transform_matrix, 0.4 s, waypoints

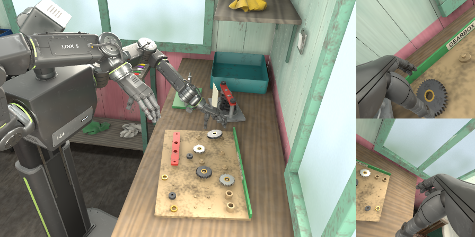R 424 8 416, 0 0 -100, 100 0 0, 81, tips 13 -10 103, 18 89 104, 3 90 105, -11 90 102, -24 88 86. L 487 483 71, 24 -2 -97, -92 -31 -23, 80, tips 12 7 104, 20 -86 105, 5 -85 105, -8 -34 55, -18 -33 50. Base. Camera 836 -567 883, -38 73 -57, 89 46 0
right matrix: 0.000 1.000 -0.003 0.424 1.000 0.000 -0.002 0.008 -0.002 -0.003 -1.000 0.416; gripper: 0.081; thumb: 0.013 -0.010 0.103; index: 0.018 0.089 0.104; middle: 0.003 0.090 0.105; ring: -0.011 0.090 0.102; little: -0.024 0.088 0.086
left matrix: 0.292 -0.925 0.244 0.487 -0.952 -0.306 -0.021 0.483 0.094 -0.227 -0.969 0.071; gripper: 0.080; thumb: 0.012 0.007 0.104; index: 0.020 -0.086 0.105; middle: 0.005 -0.085 0.105; ring: -0.008 -0.034 0.055; little: -0.018 -0.033 0.050
base: 0.000 0.000 0.000

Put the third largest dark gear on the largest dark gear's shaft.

right matrix: 0.000 1.000 -0.002 0.424 1.000 0.000 -0.002 0.008 -0.002 -0.002 -1.000 0.416
left matrix: 0.292 -0.927 0.235 0.489 -0.952 -0.306 -0.025 0.484 0.095 -0.217 -0.972 0.034; thumb: 0.012 0.007 0.105; middle: 0.005 -0.086 0.105; little: -0.017 -0.033 0.050
